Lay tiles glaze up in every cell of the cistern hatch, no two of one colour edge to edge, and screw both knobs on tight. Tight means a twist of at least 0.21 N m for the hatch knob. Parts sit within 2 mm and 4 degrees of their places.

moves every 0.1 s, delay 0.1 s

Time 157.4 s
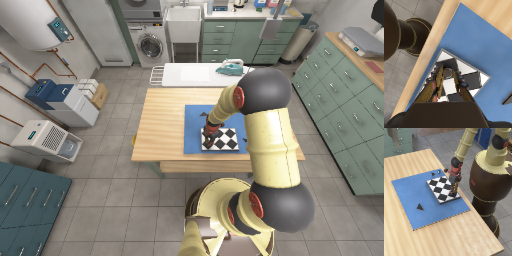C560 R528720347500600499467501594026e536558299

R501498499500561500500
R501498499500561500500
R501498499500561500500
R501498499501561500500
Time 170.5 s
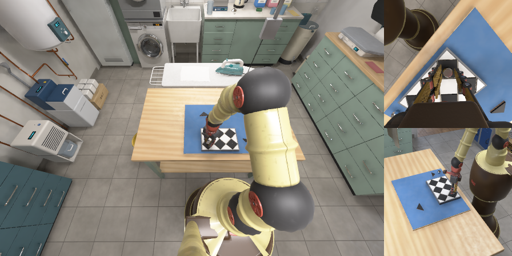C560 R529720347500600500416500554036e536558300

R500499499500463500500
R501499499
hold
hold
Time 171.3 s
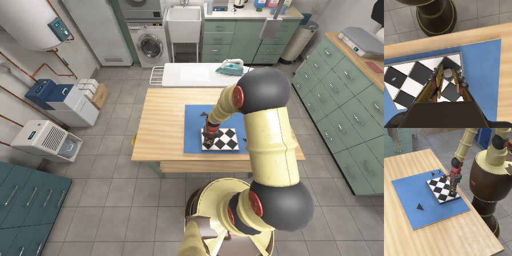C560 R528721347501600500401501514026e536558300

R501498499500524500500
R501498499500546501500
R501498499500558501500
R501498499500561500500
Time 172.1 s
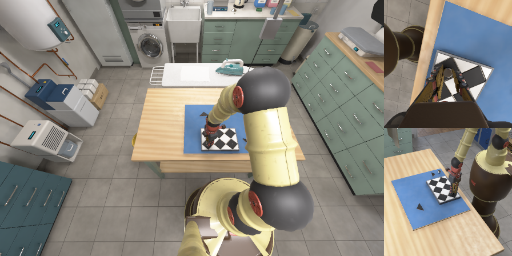C560 R528721347500600499488501599025e536558300

R501498499500561500500
R501498499500561500500
R501498499500561500500
R501498499500561500500
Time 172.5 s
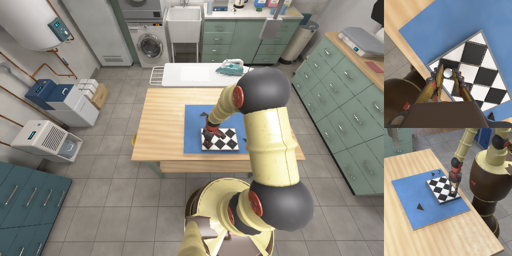C560 R529721347500600499569500573025e536558300

R501498499501561500500
R501498499501561500500
R501498499500561500500
R501498499500561500500
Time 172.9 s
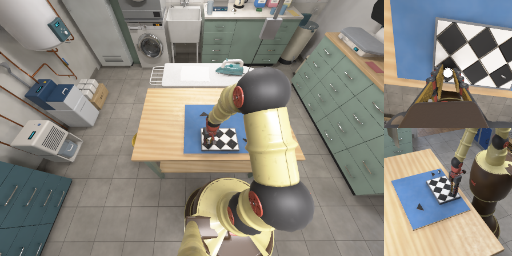C560 R529721347500600500600500494025e536558300

R501498499500561500500
R501498499500561500500
R501498499500561500500
R501498499500561500500
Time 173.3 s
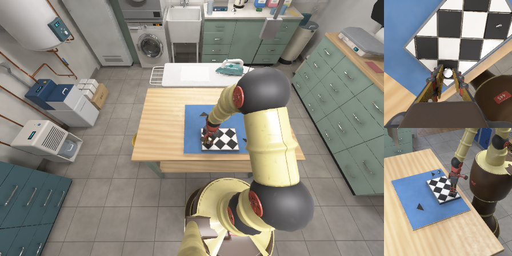C560 R528721347500600499559499420025e537558300

R501498499500561500500
R501498499500561500500
R501498499500561500500
R501498499500561500500
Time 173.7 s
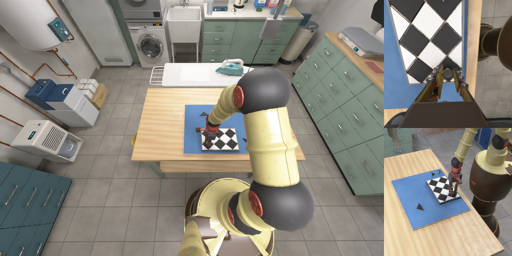C560 R528721347500600500476500403025e537558300

R501498499500561500500
R501498499500557500500
R501498499500537500500
R501498499500515500500
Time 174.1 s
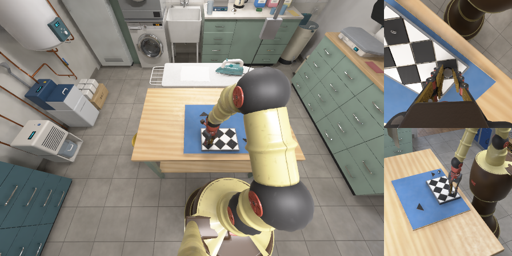C560 R528721347500600500413500451025e536558300

hold
hold
R501498499500500500515
R501498499500500500510
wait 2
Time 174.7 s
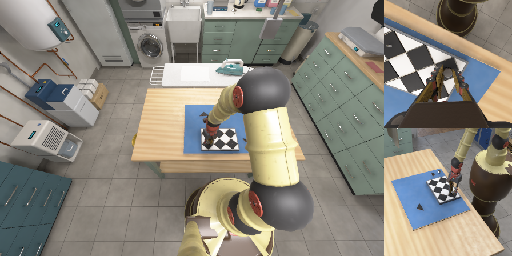C560 R528721347500600500410500456025e536558300

hold
hold
R501498499500496500500
R501498499500475500500
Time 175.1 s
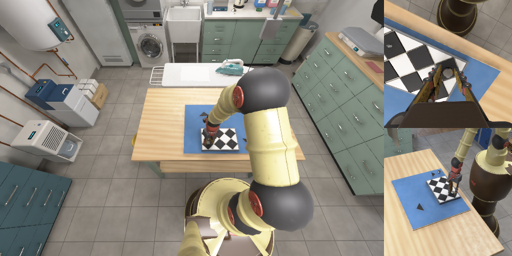C560 R528721347500600500410500456036e536558300

R501499499500453500500
R501499499500442500500
R501499498500440500500
R501498498500439500500
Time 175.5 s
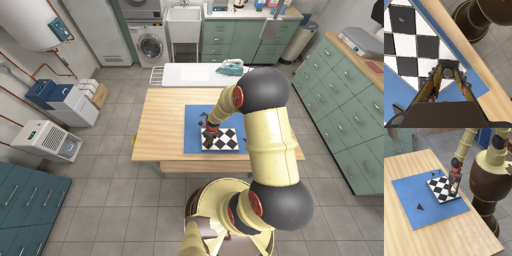C560 R528721347500600500455500410036e536558300

R501498498500439500500
R501498499500439500500
R501499499500439500500
R502499499500439500500
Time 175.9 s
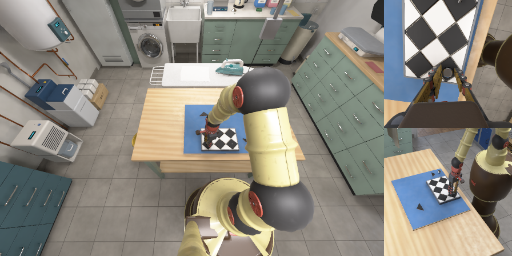C560 R528721347501600500540500408036e536558300

R502498499500439500500
R501498499500439500500
R501498499500439500500
R501499499500439500500
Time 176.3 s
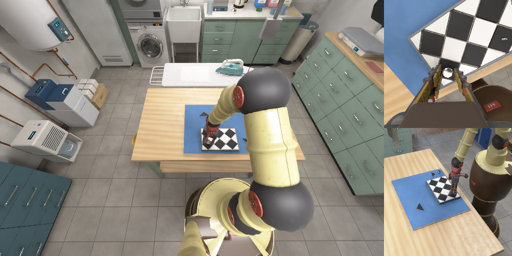C560 R528721347500600500596500472036e536558300

R501499500500439500500
R501499500500439500500
R501498499500439500500
R501498499500439500500
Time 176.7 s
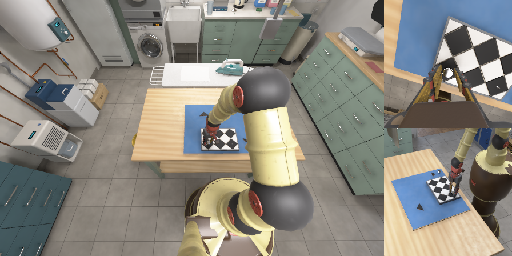C560 R528721347500600500583500556036e536558300

R501498499500439500500
R501499499500439500500
R501499499500439500500
R501498499500439500500
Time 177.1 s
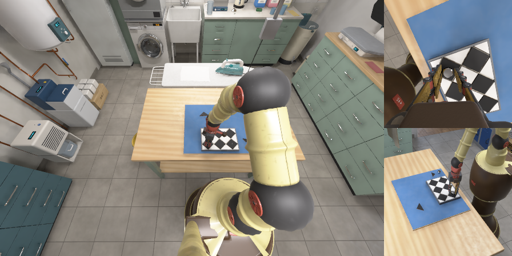C560 R528721347500600499510501600036e536558300

R501498499500439500500
R501498499501439500500
R501499499501439500500
R500499499500440500500
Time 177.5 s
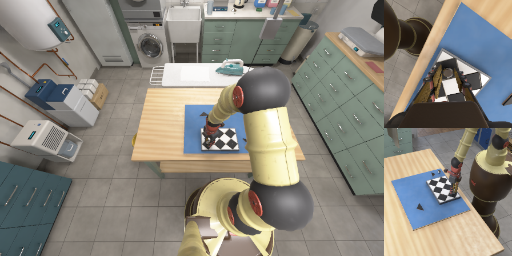C560 R529721347500600500430500571036e536558300

R500499499500444500481
R501498499500463500500
hold
R501498499
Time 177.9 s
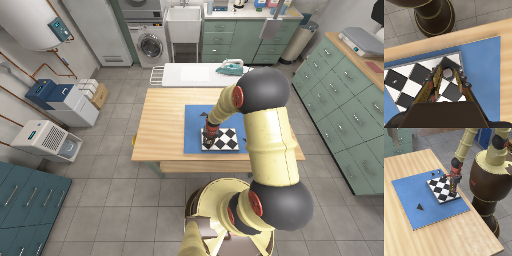C560 R528721347501600500401501514036e536558300

hold
hold
hold
hold
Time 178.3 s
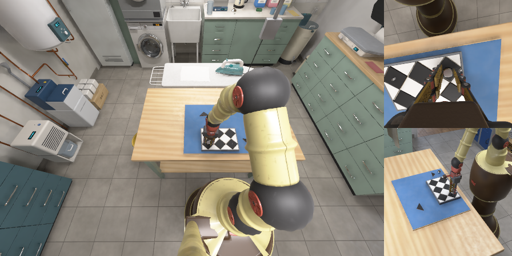C560 R528721347501600500401501514027e536558300

hold
hold
R501498499500504500500
R501499499500524500500
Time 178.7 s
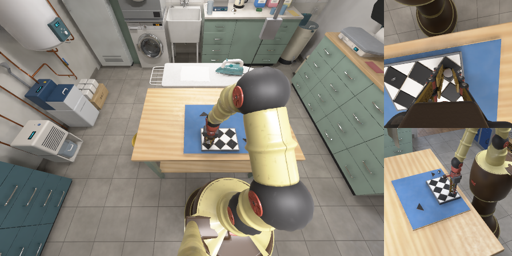C560 R528721347501600500401501515026e536558300

R501499499500546500500
R501499499500558500500
R501499499500561500500
R501499499500561500500
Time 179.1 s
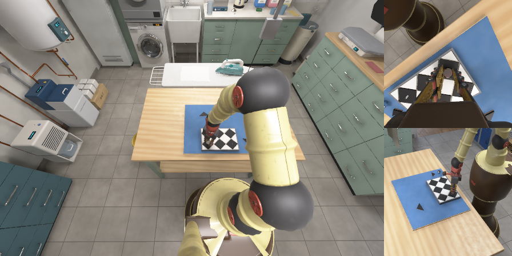C560 R528721347501600499430501571026e536558300

R501499499500561500500
R501499499500561500500
R501499499500561500500
R501499499501561500500
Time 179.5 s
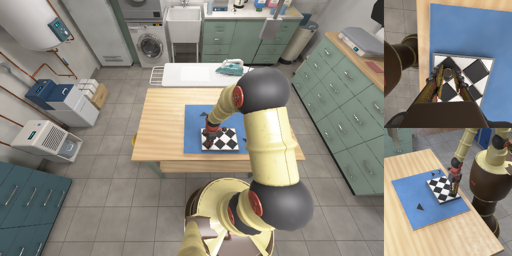C560 R528721347500600499510501599026e536558300

R501499499501561500500
R501499499500561500500
R501498499500561500500
R501499499500561500500
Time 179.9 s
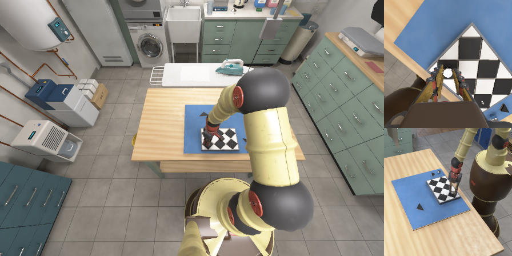C560 R528721347500600499583500556026e536558300

R501499499500561500500
R501499499500561500500
R501499499500561500500
R501499499500561500500
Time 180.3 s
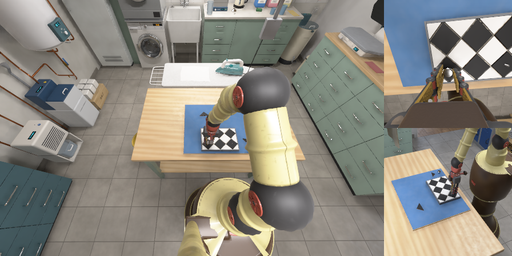C560 R528721347500600499596500472026e536558300

R501498499500561500500
R501498499500561500500
R501499499500561500500
R501499499500561500500
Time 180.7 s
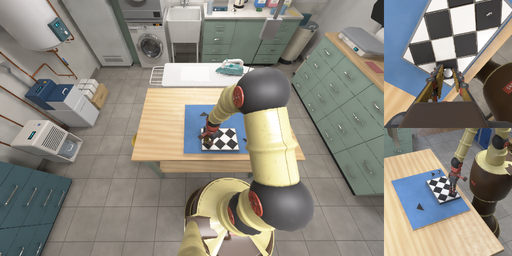C560 R528721347500600499540500409026e537558300

R501499499500561500500
R501499499500561500500
R501498499500561500500
R501498499500561500500
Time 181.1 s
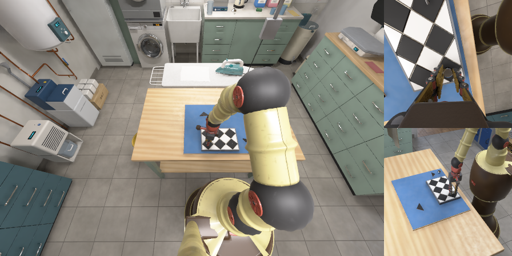C560 R528721347500600500456500410026e536558300

R501498499500557500500
R501498499500537500500
hold
hold
